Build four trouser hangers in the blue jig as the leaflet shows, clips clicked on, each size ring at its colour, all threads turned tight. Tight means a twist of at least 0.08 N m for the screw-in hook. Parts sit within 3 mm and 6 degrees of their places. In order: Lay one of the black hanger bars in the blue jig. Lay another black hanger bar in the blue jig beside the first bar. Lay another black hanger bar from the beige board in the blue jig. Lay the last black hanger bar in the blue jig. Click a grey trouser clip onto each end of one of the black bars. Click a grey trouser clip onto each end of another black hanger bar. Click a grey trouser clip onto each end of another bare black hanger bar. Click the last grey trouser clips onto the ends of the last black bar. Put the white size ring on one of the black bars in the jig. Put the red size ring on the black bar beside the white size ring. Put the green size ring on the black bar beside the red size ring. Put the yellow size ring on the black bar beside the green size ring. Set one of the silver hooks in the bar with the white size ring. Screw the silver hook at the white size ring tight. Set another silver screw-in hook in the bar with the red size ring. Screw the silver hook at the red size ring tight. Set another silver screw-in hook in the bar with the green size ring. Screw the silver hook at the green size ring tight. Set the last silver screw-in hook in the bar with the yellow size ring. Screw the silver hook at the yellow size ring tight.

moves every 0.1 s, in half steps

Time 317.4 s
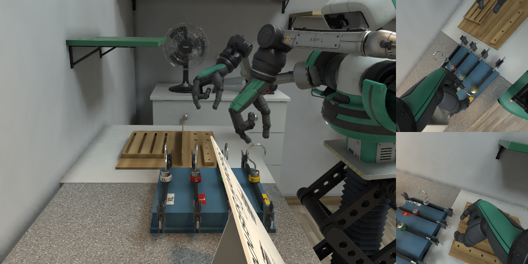C518 R507555490501588453400499497020t515523624i515571625m506543574r490540566l479539559e561552585 L533560435536593493591464481016t515475625i515432625m506456574r490460566l478461559e593507368

L501500494498372500500e490464521
L503502492498372500500
L505508493498372500500e480464529
L505518495498382500500t500497500i500503500
L505532497498424500500t500497499e475496516
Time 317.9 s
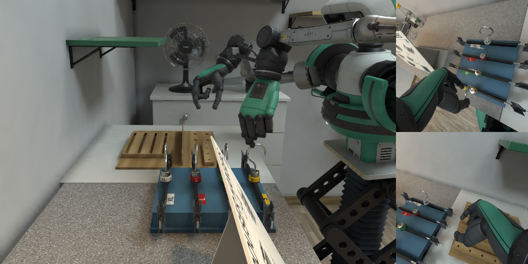C518 R507555491500588453400499497020t515523624i515571625m506543574r490540566l479539559e561552585 L533562434520594529549465580015t515474625i515432625m506456574r490460566l478461559e589499374

L502542498498476500500t500492498i501507498m500500498r500499499l501500499e480522500
L498534502500534500500t500499500i500501500m500500501r500499500l501500500
L495518503502576500500t500496499i500505499m500500499r500500499
L495504505502598500500t501492498i501508498m500500497r500500497l500500498
L497500506502604500500t500501500i500499500m500500501r500500501l500500501e520524479
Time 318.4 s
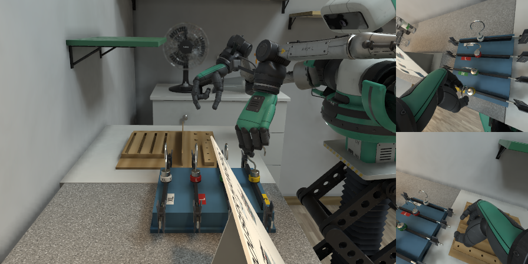C518 R507555490501588453400499497020t515523624i515571625m506543574r490540566l479539559e561552585 L533569435528593522570465561004t516468623i516440624m506456573r490460565l479461559e589506371

L499500506502604500500t500498500i500502500m500500501r499500500l500501500
L499500506502602500500t500494499i501506499m500500498r500499498l500500498
L501500506502602500500t500489497i501511497r500500497e512518488
L501500506502602500500t500491498r500500497l501499497
L503498507502604500500t499498500i500501500m500500497r500500497l501499498
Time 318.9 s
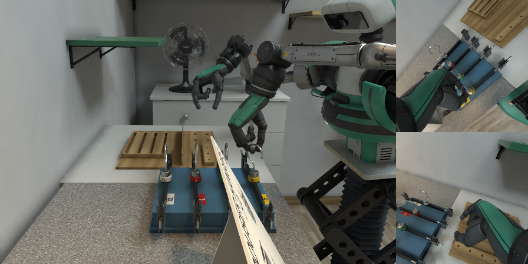C518 R507555490501588453400499497020t515523624i515571625m506543574r490540566l479539559e561552585 L533569435536593492591464482000t516460621i517447623m506457570r490460562l479460556e592511367

L503500507502596498500t499502501i499498501m500500497l501499498
L501500504502562500500t499504501i499497501m500500497r500500497l500500498
L500500500502526500500m500499498r500499498l500500498
L502498500i500498501r500499500l499500500
Lt498502501i499498501m500500501l500500501
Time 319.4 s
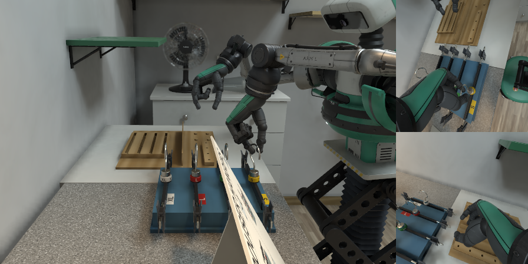C518 R507555490501588453400499497020t515523624i515571625m506543574r490540566l479539559e561552585 L533569435529593479573464442000t517464623i516443624m507455566r490459559l478460554e592514366

Lm500501503r500500502l500500502
Li499498501r500501502l501501502
L500500500500508500500t498504500i499495500m500500503r500501503l501501502
L502502502500524500500
L504502503500536500500m500500502l500500502
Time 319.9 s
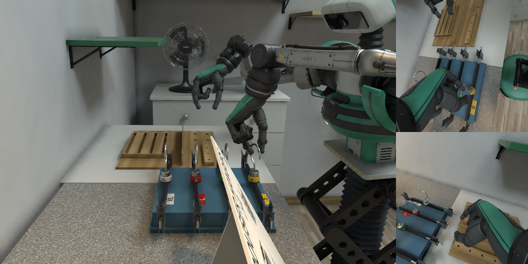C518 R507555490501588453400499497020t515523624i515571625m506543574r490540566l479539559e561552585 L533569436527593476567464435005t516468624i516439624m507456571r490459563l479461556e591514366

L504500503500540500500r500500501e495496503
L502500502500538500500t499500500
L502500502500532500500t499496499i501504499m500500499l500500499
L504500503500528500500t498492498i501508498m500500497r500500497l500500498
L502500500500526500500t498491498i501508498
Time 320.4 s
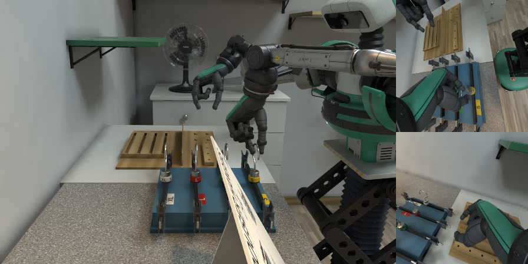C518 R507555490501588453400499497020t515523624i515571625m506543574r490540566l479539559e561552585 L533569436518593469545464418003t518466623i516441624m507456570r490459562l478461556e590514367

L502500502500524498500m500500497l501499498
L502498502500524498500t497496499i500503499m500500497r500500497l501499498
L504498501500526500500t497498500i500501500m500500497l501499498
L504500501500526500500t496500500i500499501m500499498r499499498l500499498
L500498500500498500500t494500500r499499500
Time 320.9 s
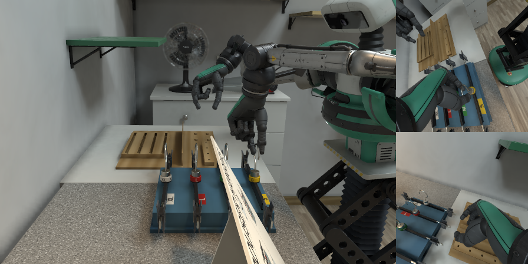C518 R507555490501588453400499497020t515523624i515571625m506543574r490540566l479539559e561552585 L533569436512593466528464411004t523466624i516439625m507456566r490459558l479459553e589514367

Lm500500501l500500501
L500500500m500501502r500500502
hold
hold
L500498502500484500500m499500501
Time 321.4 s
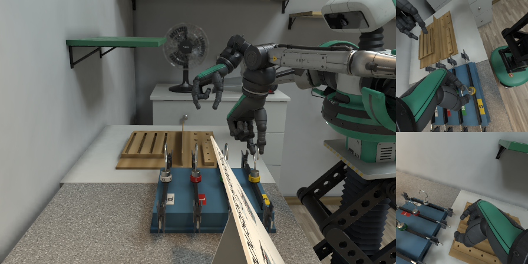C518 R507555490501588453400499497020t515523624i515571625m506543574r490540566l479539559e561552585 L533569436514593467534464413004t521467624i515439625m507457567r490459560l479459554e589514367

L500498502500468498500t495501500i500500499m499500502r500500501l501501501
L500500500500460498500t495503500i500497500r500501503l501502503
L500500500500460500500t497505500i500495500m500500502r500501505
L498498500500460502500i499495501m500500502r500500505l500501503e511490498
L498498498500460500500m500500502r500500502
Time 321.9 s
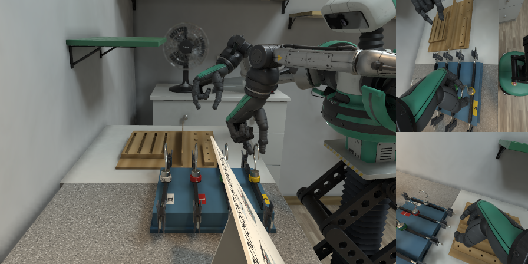C518 R507555491501588453400499497020t515523624i515571625m506543574r490540566l479539559e561552585 L533569436525593474563464431011t515471624i515435625m506457570r490460565l479461558e591514367

L498496498500458500500m500500502r500500501
L498496498498458500500m500500502l500499501
L498492498498460502500m500500502
L498486498498460500500m500500502l500500501
L498478498500460500500m500500502
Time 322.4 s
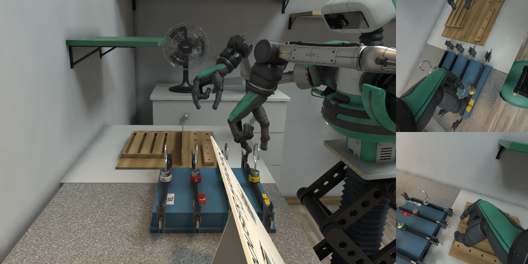C518 R507555490501588453400499497020t515523624i515571625m506543574r490540566l479539559e561552585 L533567435533593484583463458011t515472624i515434626m506457573r490460566l478461560e592513366

L498470498500462500500t500504501i500497500
L500466500500476500500t500509501i500492500
L501464494500490500500t500511500i500490500
L514460468
L530452436e556520474
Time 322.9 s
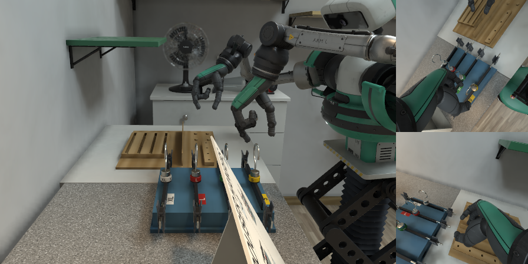C518 R507555491501588453400499497020t515523624i515571625m506543574r490540566l479539559e561552585 L534559433535593489588464471026t515482624i515424626m506457574r490460566l478461560e595512366

L542446416
L545442411
L545442409
L543442410
L543442412
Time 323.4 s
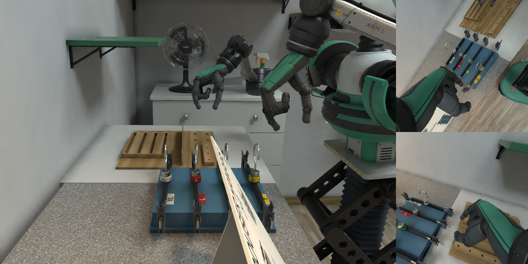C518 R507555490501588453400499497020t515523624i515571625m506543574r490540566l479539559e561552585 L546543409534593490589464470028t515483624i515423626m506457574r490460566l478461560e611523359

L540446418
L529462442
L516480468
L504492489
L501496496498500500500
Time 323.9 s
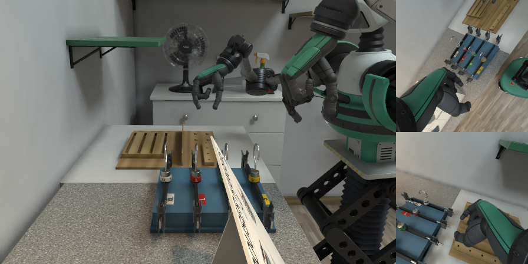C518 R507555490501588453400499497020t515523624i515571625m506543574r490540566l479539559e561552585 L552536399535593490588464470028t515483624i515423626m506457574r490460566l478461560e617527358

hold
hold
hold
hold
hold
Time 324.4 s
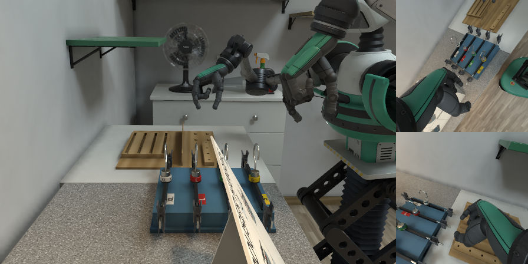C518 R507555490501588453400499497020t515523624i515571625m506543574r490540566l479539559e561552585 L552536399534593490588464470028t515483624i515423626m506457574r490460566l478461560e617527358

hold
hold
hold
hold
hold
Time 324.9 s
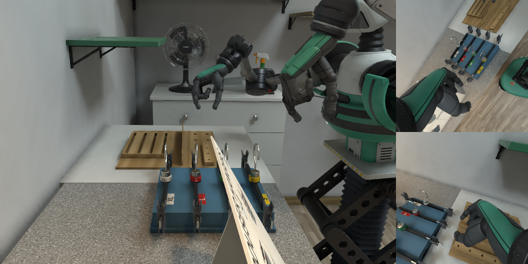C518 R507555490501588453400499497020t515523624i515571625m506543574r490540566l479539559e561552585 L552536399534593490588464470028t515483624i515423626m506457574r490460566l478461560e617527358

done
